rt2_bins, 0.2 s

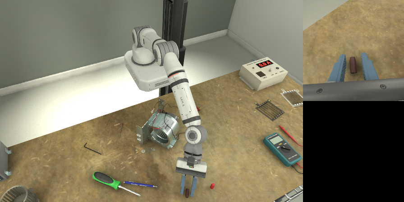R 237 849 29, 42 58 -70, 80 -61 -2, 28. Camera 475 1056 863, -27 -62 -74, -91 41 -1

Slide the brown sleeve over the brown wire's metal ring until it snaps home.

0 126 128 127 128 128 130 190
